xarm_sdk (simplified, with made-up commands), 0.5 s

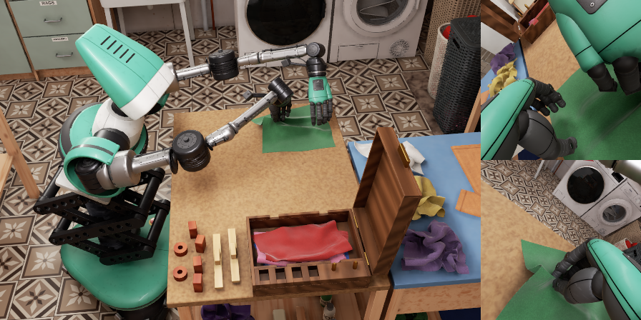R 603 182 50, 3 0 -100, -19 98 0, 0, tips 15 45 123, 22 56 125, 3 47 124, -12 47 122, -28 49 110. L 735 208 54, 5 0 -100, -19 98 -1, 49, tips 15 -15 124, 21 -79 126, 4 -79 126, -12 -80 122, -28 -81 109. Base. Camera 778 -1161 1171, -16 70 -70, 98 18 -4
right.set_servo_cartesian([602.5, 182.0, 50.0, -179.9, 1.6, -169.1])
right.set_gripper_position(0)
right.move_thumb(14.7, 44.7, 123.1)
right.move_index(21.6, 55.6, 125.5)
right.move_middle(3.5, 47.3, 124.4)
right.move_ring(-12.4, 46.6, 121.9)
right.move_little(-27.7, 49.0, 109.6)
left.set_servo_cartesian([734.6, 208.4, 53.8, -179.6, 3.1, -168.9])
left.set_gripper_position(434)
left.move_thumb(15.1, -14.9, 124.3)
left.move_index(21.3, -78.9, 125.8)
left.move_middle(4.2, -78.8, 125.5)
left.move_ring(-12.3, -79.7, 121.7)
left.move_little(-27.7, -81.4, 108.9)
base.move(0.0, 0.0, 0.0)

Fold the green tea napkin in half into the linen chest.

right.set_servo_cartesian([602.5, 182.2, 49.9, -179.9, 1.6, -169.1])
right.move_thumb(16.6, 57.3, 117.8)
right.move_index(20.5, 46.2, 121.9)
right.move_middle(4.0, 44.8, 123.3)
right.move_ring(-12.4, 47.4, 121.9)
left.set_servo_cartesian([729.9, 207.2, 34.5, -179.6, 3.1, -168.9])
left.set_gripper_position(485)
left.move_thumb(15.2, -12.2, 124.2)
left.move_index(21.3, -81.3, 125.8)
left.move_middle(4.3, -81.1, 125.5)
left.move_ring(-12.2, -82.0, 121.7)
left.move_little(-27.7, -84.6, 108.8)
